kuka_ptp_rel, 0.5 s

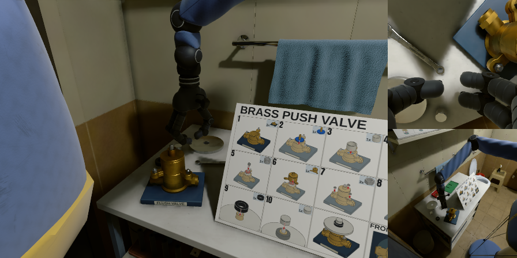R joints 90 15 -118 94 -62 -1 24, 729 8 907, -1 0 -100, -81 58 1, 19, tips 0 -23 158, 15 19 159, -15 19 159. Torso joints 879. Camera 69 -281 1276, 84 36 -42, 37 -93 -4

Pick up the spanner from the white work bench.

PTP_REL {A1 1.93, A2 2.35, A3 -2.94, A4 1.70, A5 2.20, A6 1.35, A7 -13.30}
GRIP(18.8)
SET_thumb({thumb_x 0.0, thumb_y -0.6, thumb_z 0.0})
SET_index({index_x 0.0, index_y -0.1, index_z 0.7})
SET_middle({middle_x 0.0, middle_y -0.1, middle_z 0.7})
SET_torso({t1 -1.4})
